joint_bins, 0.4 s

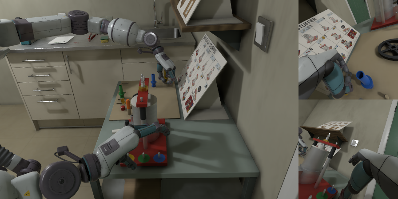R joints 85 67 -68 104 37 2 48, 823 -254 974, 54 51 -67, 63 28 72, 119, tips 21 -14 152, 30 130 154, 6 130 154. L joints 117 51 -101 69 117 -44 -39, 902 371 874, 3 -2 -100, -72 69 -3, 5, tips 24 -38 134, 27 -74 135, 9 -54 83. Torso joints 409. Base. Camera 875 -734 1419, -6 86 -51, 100 4 -6

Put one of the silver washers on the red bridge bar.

132 129 126 129 128 127 129 255 128 128 128 128 128 128 128 128 128 158 130 119 155 113 119 167 0 128 128 128 128 128 128 128 128 128 124 128 128 128
